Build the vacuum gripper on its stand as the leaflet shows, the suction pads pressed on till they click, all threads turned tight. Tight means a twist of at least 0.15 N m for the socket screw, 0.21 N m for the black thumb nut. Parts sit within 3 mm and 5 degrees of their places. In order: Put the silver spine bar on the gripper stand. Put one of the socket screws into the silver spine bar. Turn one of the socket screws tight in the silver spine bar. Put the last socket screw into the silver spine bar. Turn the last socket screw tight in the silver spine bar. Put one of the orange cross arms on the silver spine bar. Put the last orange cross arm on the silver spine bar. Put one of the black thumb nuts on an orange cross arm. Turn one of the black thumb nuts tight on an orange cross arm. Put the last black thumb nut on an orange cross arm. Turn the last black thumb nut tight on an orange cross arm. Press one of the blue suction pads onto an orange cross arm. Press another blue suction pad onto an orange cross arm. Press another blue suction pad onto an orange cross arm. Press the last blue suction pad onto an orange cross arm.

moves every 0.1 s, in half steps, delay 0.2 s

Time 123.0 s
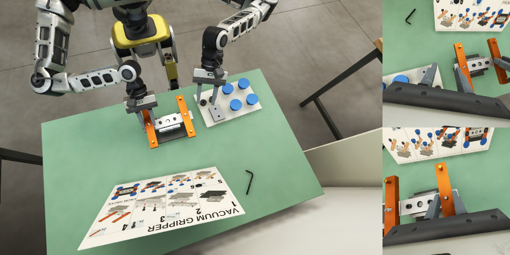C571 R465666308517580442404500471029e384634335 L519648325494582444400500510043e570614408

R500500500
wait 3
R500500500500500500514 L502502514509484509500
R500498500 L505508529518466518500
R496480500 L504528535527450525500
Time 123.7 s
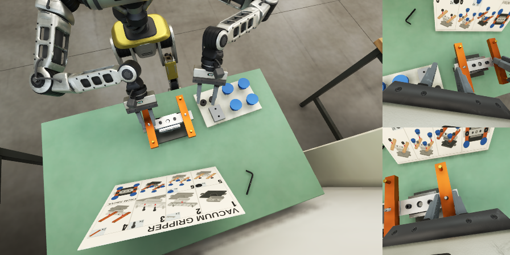C571 R465666308517580442404500471029e384634335 L519648325494582444400500510043e570614408

R488462497 L504546537533440528500
R460454485 L504552537535432526500
R428452475502500500500 L504552535535430524500
R409460471502498500500 L502550532534428518500
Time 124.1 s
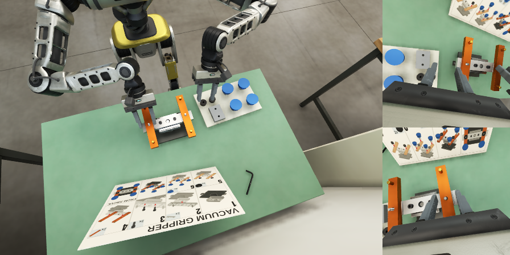C571 R463662308517580442404500471043e383633335 L520654332496591458405484473043e570616407

R405470468502496502500 L504552533533426514503
R403476468 L504554535531428510500e490516487
R401478466502498500500 L506556535532432506500e490514487
R399480466504498500500 L503548525524448501500
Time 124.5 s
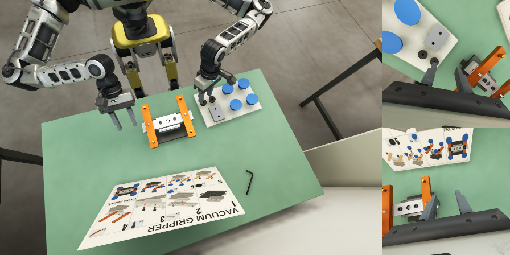C571 R445653302518580443405499470043e366627338 L521665339498598482437485424046e568620404

R399482468 L502538516514468500500
R403484468502498500500 L501520508506486501500
R407488469 L500506502502496500500
R428496475500498500500
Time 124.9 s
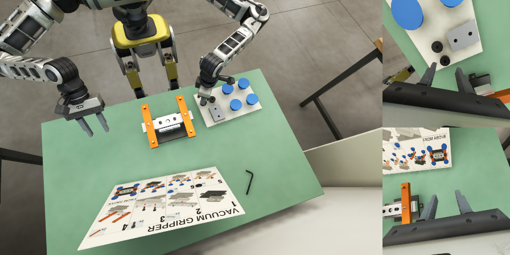C571 R423649294518582445405500468043e347620349 L522676345500600499472499404046e566624402

R454504484 L500500500
R477506493
hold
hold
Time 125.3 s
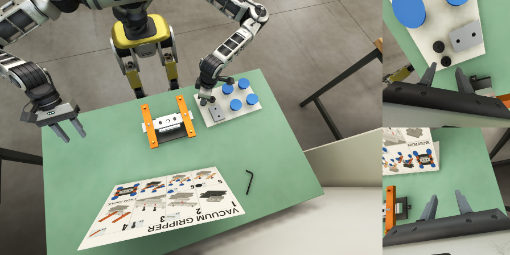C571 R407648289519582446406500467043e337616358 L521677345500600500474500404046e566624402

hold
L500520500
L500540500
L500546500498500500500
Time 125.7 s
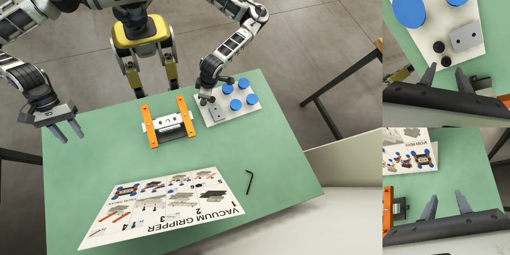C571 R406648289519582446406500467043e337615359 L522677345500600500473500404046e566624402

L500540500
L500532500
L500526500
L500514500
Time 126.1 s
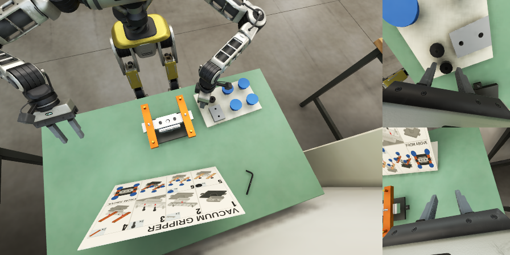C571 R406648289519582446406500467043e337615359 L522687345500600500473500404046e565628403

hold
hold
L500500500500500500460
L500500500500500500460
L500500500500500500461
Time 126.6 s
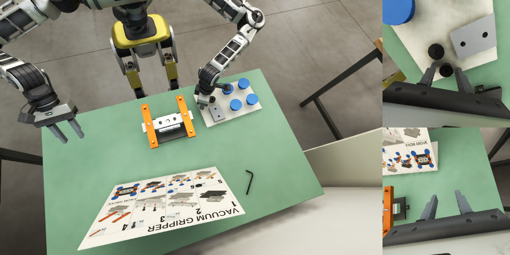C571 R406648289519582446406500467043e337615359 L521689345500600499473499404046e564629403

hold
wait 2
L500476498
L498448498
L495420495
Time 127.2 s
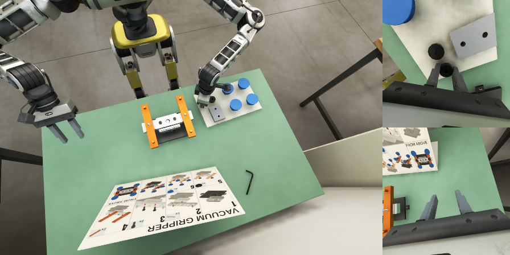C571 R406648289519582446406500467043e337615359 L521689345500600499473499404029e564629403

L485404490
L468402480
L451412470502498500500
L435432456
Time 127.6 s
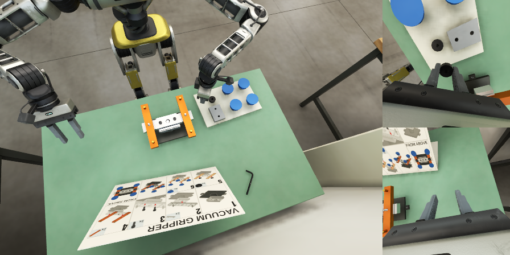C571 R406648289519582446406500467043e337615359 L520673344500600499474499404029e565623401

L420454448e443464421
L410476443e437460424
L408492441
L408500441
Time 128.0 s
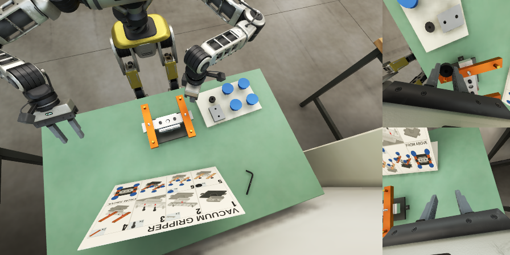C571 R406648289519582446406500467043e337615359 L506658335500600500474500403029e556617385

L409500439
L407500438
L408502441
L416502444
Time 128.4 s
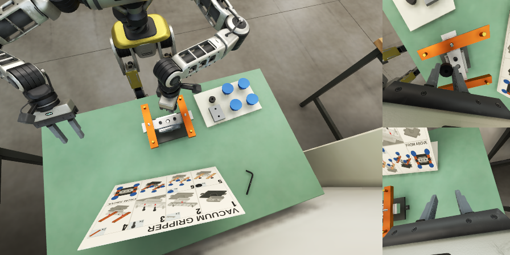C571 R406648289519582446406500467043e337615359 L488657324500600501474501403029e537613371

L427504451
L455514470
L481520488
L498516496
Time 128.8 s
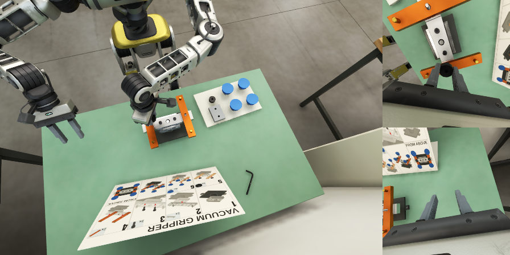C571 R406648289519582446406500467043e337615359 L467657310500600501474501403029e515610363

hold
hold
hold
hold
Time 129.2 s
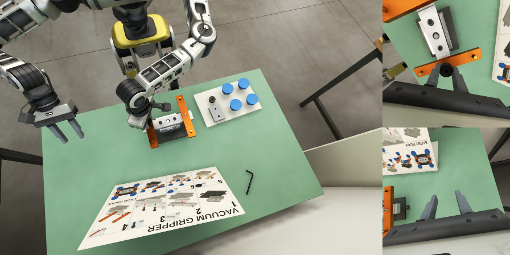C571 R406648289519582446406500467043e337615359 L465660309500600500474500403029e513611362

L498504502
L498508502502502500500
L498510502
L500510500500500500500
L500510500
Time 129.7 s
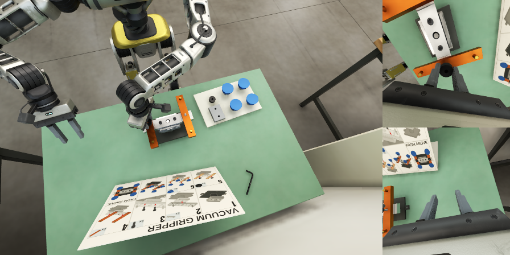C571 R406648289519582446406500467043e337615359 L464661309500600501474501404029e512612362

L502508500
L500508500
L500510500
L500510500
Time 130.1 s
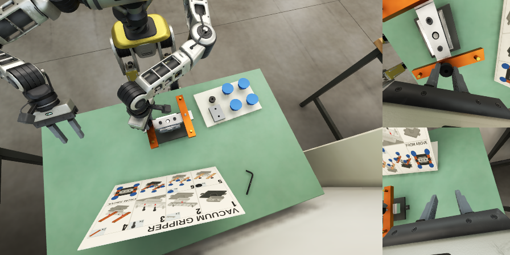C571 R406648289519582446406500467043e337615359 L464663309500600500474500404029e512613363

L500510500
hold
L500500500
hold
hold
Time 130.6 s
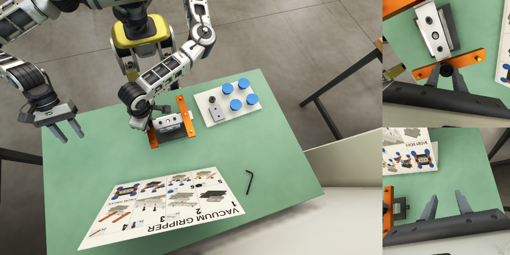C571 R406648289519582446406500467043e337615359 L464664309500600500474500404029e512613363

hold
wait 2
L500500500500546500500
L500500500500592500500
L500500500500608500500
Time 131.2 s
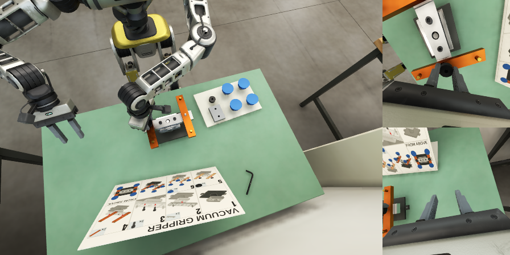C571 R406648289519582446406500467043e337615359 L464664309500600500474500404029e512613363

L500500500500608500500
L500500500500608500500
L500500500500608500500
L500500500500608500500
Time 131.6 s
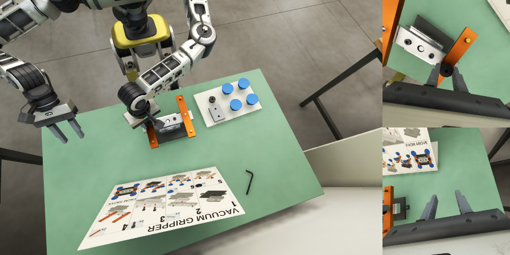C571 R406648289519582446406500467043e337615359 L464664309500600500415500448029e513612363

L500500500500608500500
L500500500500610500500
L500500500500610500500
L500500500502608500500
